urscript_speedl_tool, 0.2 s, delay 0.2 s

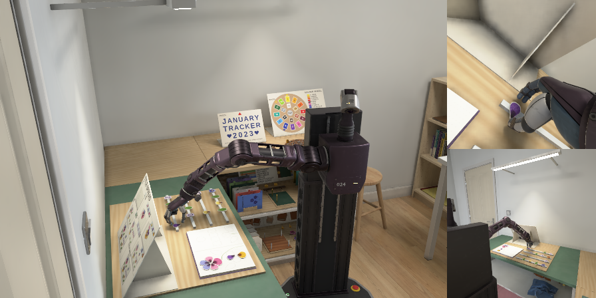R -231 977 1524, 0 100 -6, -97 -1 -24, 39, tips 13 13 105, 20 65 105, 6 65 105, -8 34 55, -18 33 49. Base. Camera 1819, -1 39 92, 100 3 0

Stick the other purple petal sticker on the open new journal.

speedl(in_tool([-0.002, 0.001, 0.017, 0.00, 0.00, 0.00]), a=5)
rq_move(129)
set_thumb([0.000, 0.000, 0.000])
set_index([0.000, 0.000, 0.000])
set_middle([0.000, 0.000, 0.000])
set_ring([0.000, 0.000, 0.000])
set_little([0.000, 0.000, 0.000])
set_base([0.000, 0.000, 0.00])
